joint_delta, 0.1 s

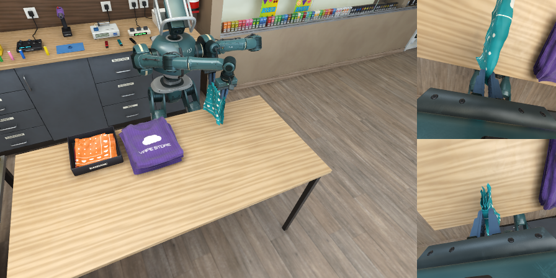R joints 112 -17 -99 40 -60 100 58, 479 115 271, -10 0 -99, -1 -100 0, 10. L joints 116 41 -85 126 112 -95 87, 325 118 268, 11 0 -99, 0 -100 0, 9. Torso joints 353. Base. Camera 1453 -492 1102, -61 34 -72, 43 90 6

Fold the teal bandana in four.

R500500500500500500500492 L500500500500500500500496 B498465499
